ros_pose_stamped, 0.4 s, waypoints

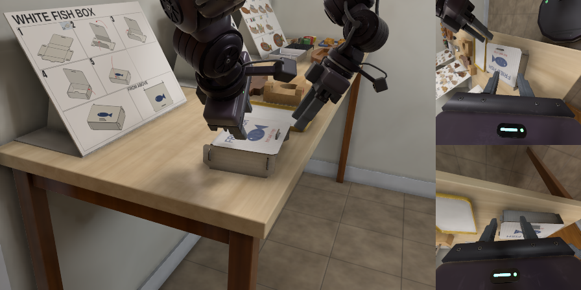R 309 -131 66, 50 4 -87, -9 100 0, 50. L 409 45 116, -14 -69 -71, 5 71 -70, 40. Base. Camera 337 664 342, 16 -90 -40, -98 -19 2
right_pose: {position: {x: 0.3091, y: -0.1309, z: 0.0659}, orientation: {x: -0.045, y: 0.965, z: 0.010, w: 0.257}}
right_gripper: {position: 0.0500}
left_pose: {position: {x: 0.4088, y: 0.0451, z: 0.1159}, orientation: {x: -0.049, y: -0.922, z: 0.379, w: 0.058}}
left_gripper: {position: 0.0400}
base: {forward: 0.0000, left: 0.0000, turn_left: 0.000}

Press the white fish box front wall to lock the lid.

right_pose: {position: {x: 0.3064, y: -0.1858, z: 0.0826}, orientation: {x: -0.116, y: 0.963, z: 0.029, w: 0.241}}
left_pose: {position: {x: 0.4098, y: 0.0614, z: 0.1232}, orientation: {x: -0.050, y: -0.922, z: 0.379, w: 0.059}}
